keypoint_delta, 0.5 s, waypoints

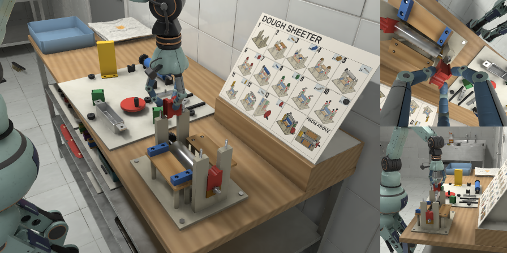R -41 447 780, 1 100 -1, -58 1 81, 33, tips 0 -25 147, 21 13 146, -20 12 146. Base. Camera 660, 1 56 83, 100 -2 0

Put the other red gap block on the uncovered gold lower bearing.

R500544500491501512509500488t500509497i497494498m499497500 B500500500
